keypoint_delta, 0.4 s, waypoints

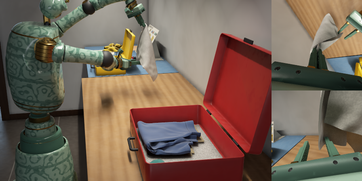R -5 540 2298, 83 7 55, 55 -1 -83, 46. L 38 295 2225, 47 88 8, -72 33 61, 3. Base. Camera 731, 0 30 95, 100 2 0

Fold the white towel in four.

R511500507499500501500500501 L500500500504499497497501503
